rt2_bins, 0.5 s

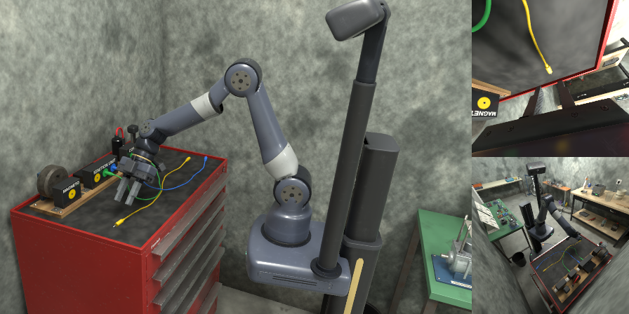R 557 120 74, 21 60 -77, -95 32 0, 32. Base. Camera 118 1097 695, 10 -91 -41, -99 -15 8

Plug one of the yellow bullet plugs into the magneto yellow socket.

0 128 129 118 127 128 137 182 128 128 128
